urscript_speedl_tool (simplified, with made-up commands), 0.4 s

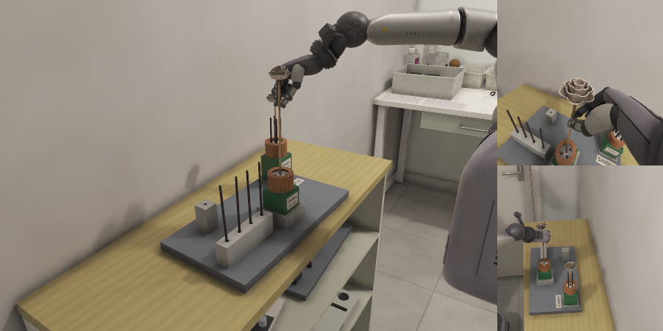R 52 250 824, -38 79 -48, -78 1 63, 0, tips 12 30 105, 14 44 106, 5 36 61, -8 34 54. Base. Camera 548, -2 43 90, 100 5 0

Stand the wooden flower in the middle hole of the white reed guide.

speedl(in_tool([-0.007, 0.001, 0.008, 0.00, 0.00, 0.00]), a=5)
rq_move(255)
set_thumb([0.000, 0.000, 0.000])
set_index([0.000, 0.000, 0.000])
set_middle([0.000, 0.000, 0.000])
set_ring([0.000, 0.000, 0.000])
set_base([0.000, 0.000, 0.000])
